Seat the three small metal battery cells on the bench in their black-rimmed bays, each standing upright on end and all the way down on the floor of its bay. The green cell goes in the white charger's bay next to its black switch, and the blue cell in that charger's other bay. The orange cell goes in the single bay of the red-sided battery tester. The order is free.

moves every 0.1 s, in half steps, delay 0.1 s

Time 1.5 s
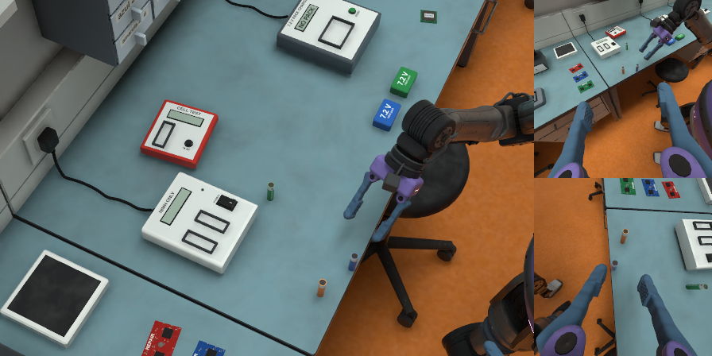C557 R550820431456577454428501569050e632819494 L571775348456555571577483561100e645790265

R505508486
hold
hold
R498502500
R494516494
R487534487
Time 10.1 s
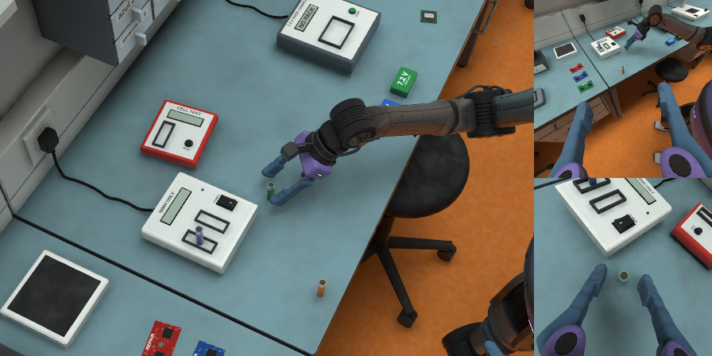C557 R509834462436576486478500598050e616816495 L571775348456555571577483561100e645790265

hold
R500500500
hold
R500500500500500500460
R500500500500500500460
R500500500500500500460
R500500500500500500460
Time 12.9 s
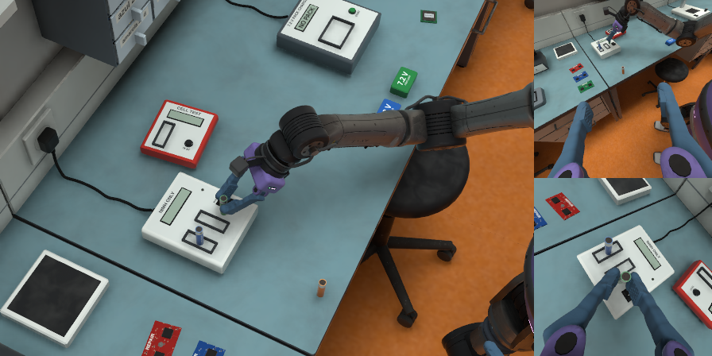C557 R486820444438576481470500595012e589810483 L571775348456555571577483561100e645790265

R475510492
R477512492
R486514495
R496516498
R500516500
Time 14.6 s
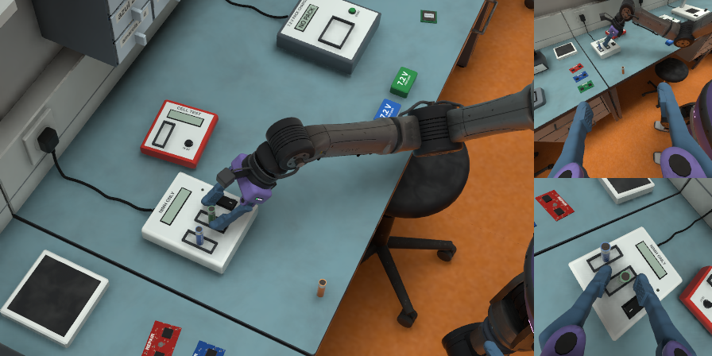C557 R481825442438576481470500595036e586810480 L571775348456555571577483561100e645790265

R535462508500498500500e513502517
R555448506500492500500e520502525
R571456489500488500500
R583484460500482500500
R586508440500478498505
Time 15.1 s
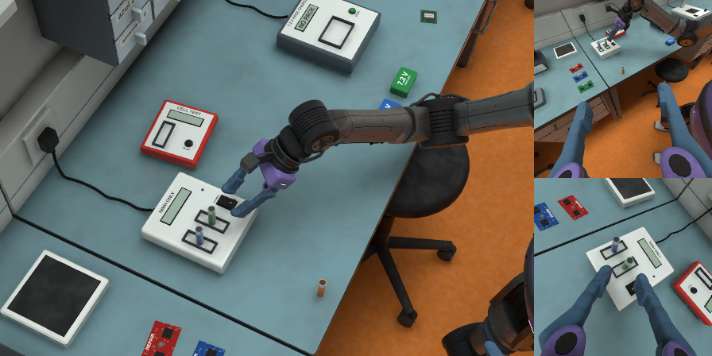C557 R493815442438575477465499594036e591811486 L571775348456555571577483561100e645790265

R588516434498478498500
R588518434498476500510e546522501
R590518434500476500500
R590516438500478500504
R589514446500480500500
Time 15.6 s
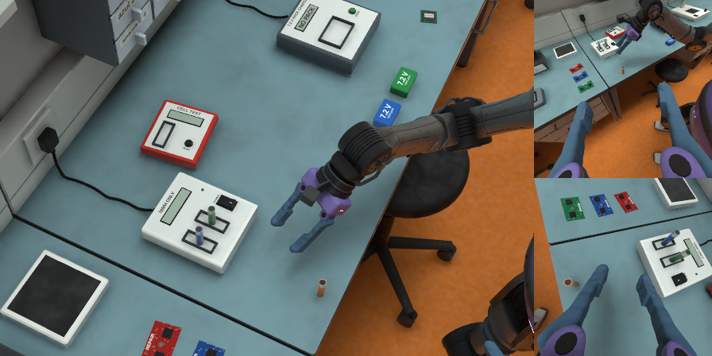C557 R517818425444575465446500584046e604816488 L571775348456555571577483561100e645790265

R577512455498484498500
R558508468498492498500
R535506482500496500500
R516504493
hold
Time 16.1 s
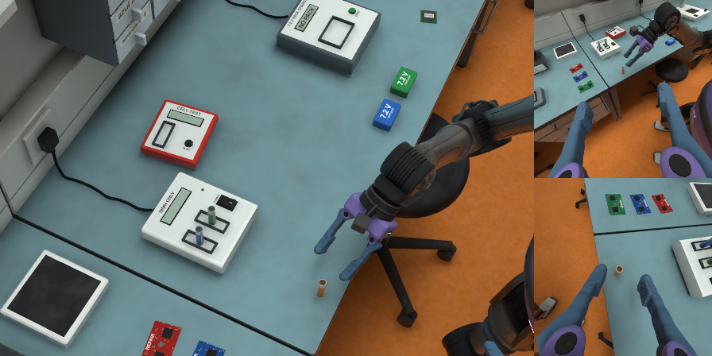C557 R536821414448575458437500577050e613819489 L571775348456555571577483561100e645790265

hold
hold
R491516493
R483534485
R481548483
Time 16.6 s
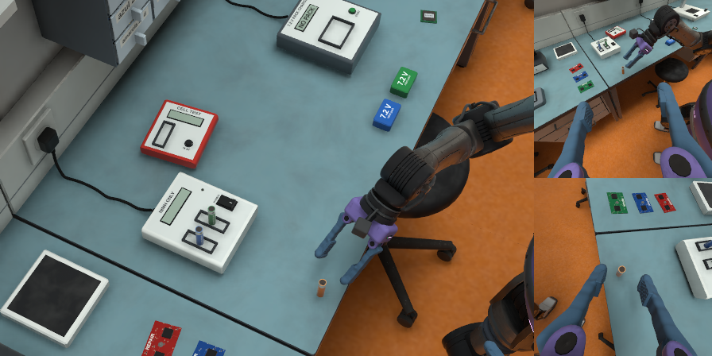C557 R535824413449575458437500577050e613819488 L571775348456555571577483561100e645790265

R481552485e509512481
R487544489
R493532492
R498516498
hold
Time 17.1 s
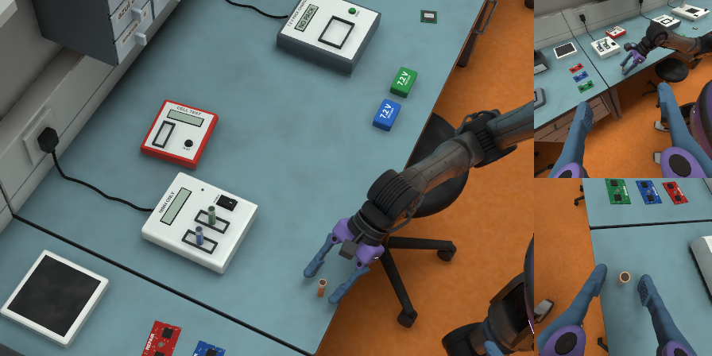C557 R531835410449575458437500577050e614822484 L571775348456555571577483561100e645790265

R500500500
hold
R500500500500500500460
R500500500500500500460
R500500500500500500460
R500500500500500500471
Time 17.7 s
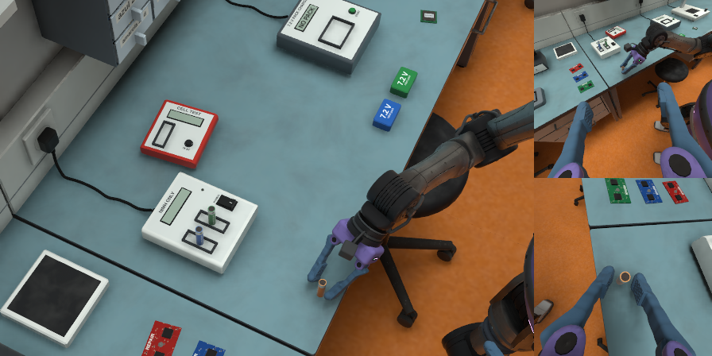C557 R531835410449575458437500577015e615822484 L571775348456555571577483561100e645790265

hold
hold
R500498502
R495484508
R485466517
R470448534500502500500
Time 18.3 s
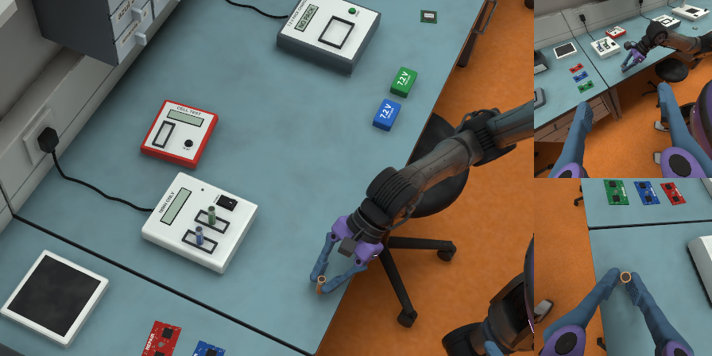C557 R530833411449575458437500577012e614821485 L571775348456555571577483561100e645790265

R457436551500506498500
R448442564500508498500
R441454572500510500500
R435470581500512502500e475478520
R432484585500514502500e481480515
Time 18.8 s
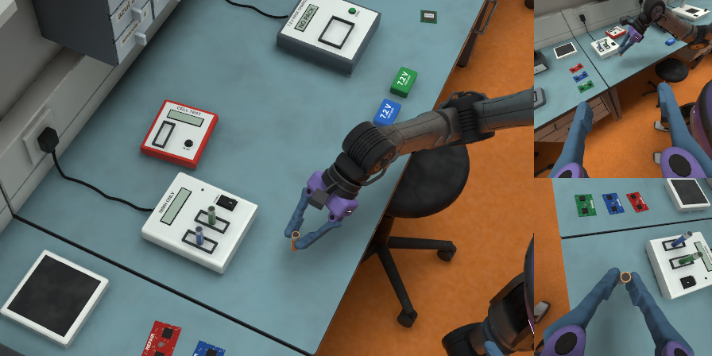C557 R515818430446575462443500582012e603814492 L571775348456555571577483561100e645790265

R430494585500514500500e481480515
R430496585502514500500e479480513
R430500585502516500500
R430500587500516502500
R432500587500514502500
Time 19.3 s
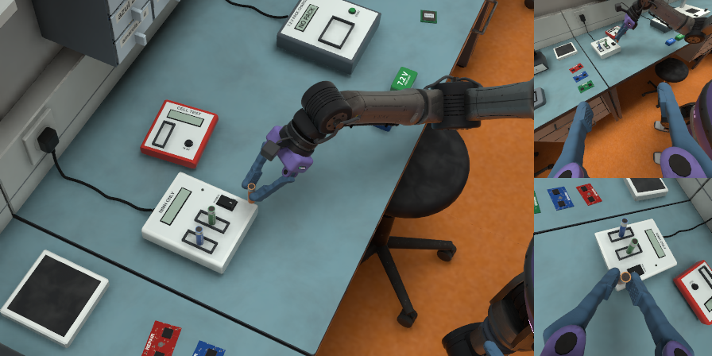C557 R497817451442575469454500589012e598809495 L571775348456555571577483561100e645790265

R432500587500514502500
R432500585500514500500e466478498
R430502585502514500500e461476493
R430506585502514502500e459472493
R432510585502514502500
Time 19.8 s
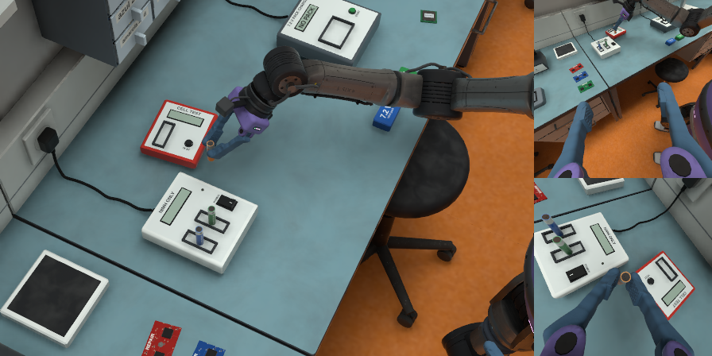C557 R478817475438575477465501594012e589802496 L571775348455555571577483561100e645790265

R435514581500512500500
R441516572502510500500
R454516557502506502500
R467514540
R481508521
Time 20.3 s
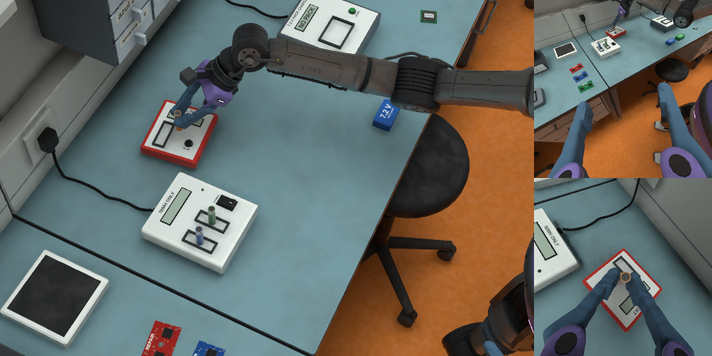C557 R462821494436575481473501596012e577792493 L571775348455555571577483561100e645790265

hold
hold
hold
R490504495
R477508492
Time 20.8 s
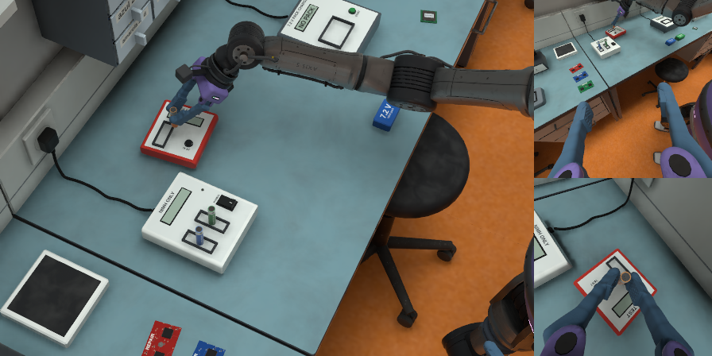C557 R460822495436575482473500596012e574789491 L571775348456555571577483561100e645790265

R473510490
R477510492
R486514495
R496516498
R500516500
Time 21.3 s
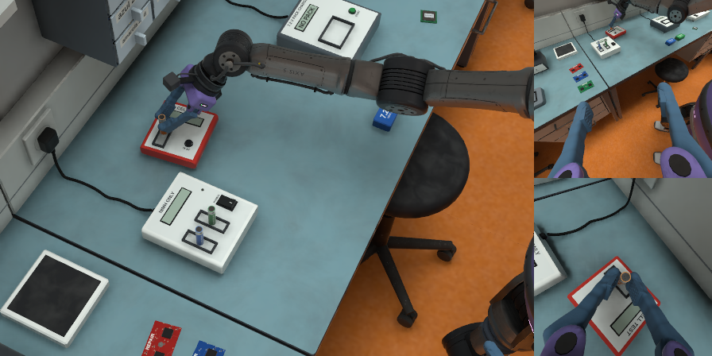C557 R455825494436575482473500596012e569786487 L571775348456555571577483561100e645790265

R500514500
R500508500
hold
hold
R500502500500500500524
hold
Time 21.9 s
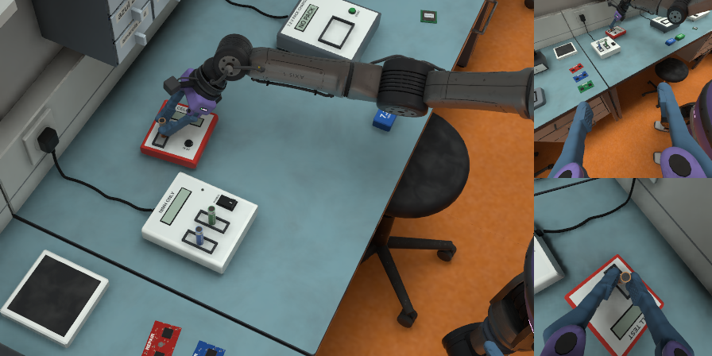C557 R455827494436575482473500596012e569786487 L571775348456555571577483561100e645790265

hold
hold
hold
hold
R504488502
R510472503
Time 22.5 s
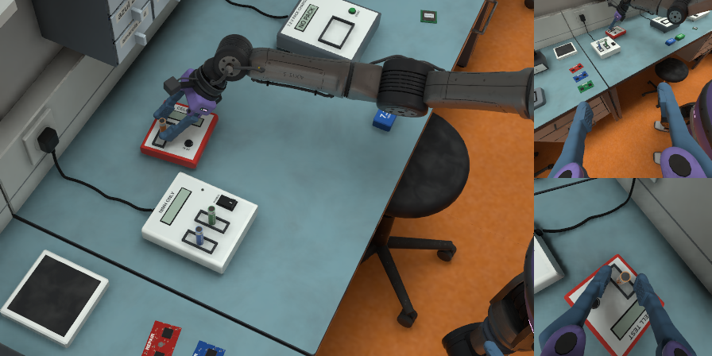C557 R455828494436575482473500596036e569786487 L571775348456555571577483561100e645790265

R525450508500500500512e522514523
R539426511e530516534
R547414513500500500540
R553412514500500498540
R549424515498500498540
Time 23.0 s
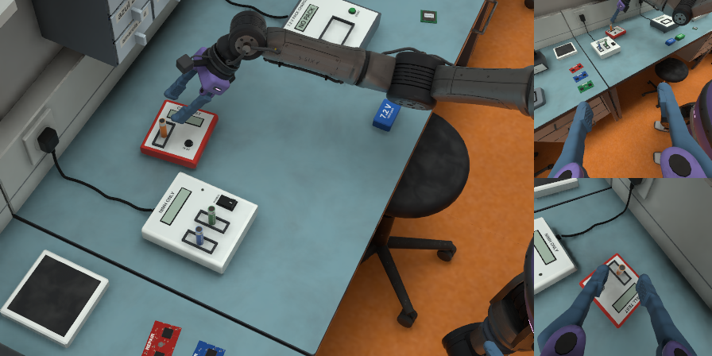C557 R463812496436575483473499596055e576789494 L571775348456555571577483561100e645790265

R539444511498498500524
R524466506
R510486503500500498500
hold
hold
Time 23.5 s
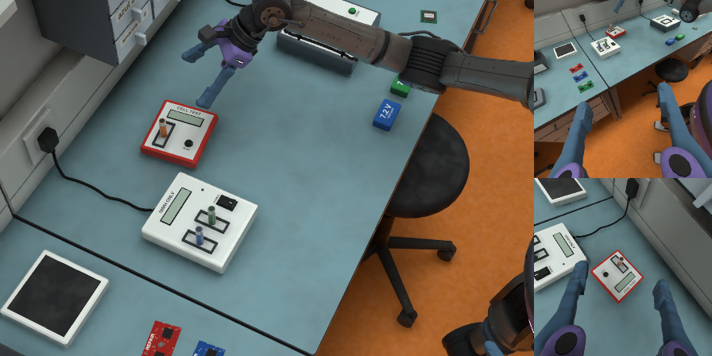C557 R472799498436575482473500596100e581788502 L571775348456555571577483561100e645790265

hold
hold
hold
hold
hold
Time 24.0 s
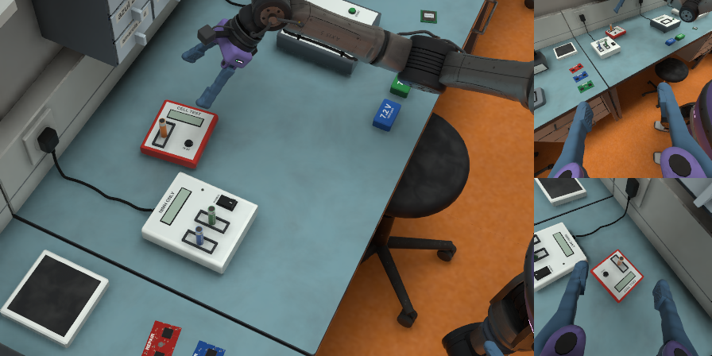C557 R472799498436575482473500596100e581788502 L571775348456555571577483561100e645790265

hold
hold
hold
hold
hold
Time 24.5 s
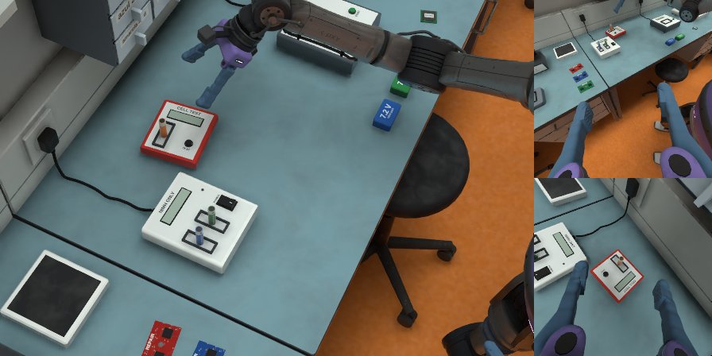C557 R472799498436575482473500596100e581788502 L571775348456555571577483561100e645790265

done
